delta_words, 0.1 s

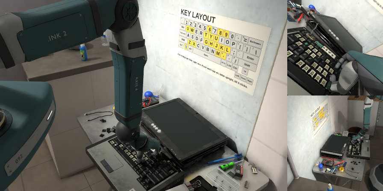R 14 670 642, -9 100 0, 80 7 60, 14, tips 17 26 106, 17 68 107, 7 43 74. Base. Camera 695, 0 51 86, 100 0 0

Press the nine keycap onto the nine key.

R near 1 tipaway 0 open 1t500500500i500501501m500500500 B500500500
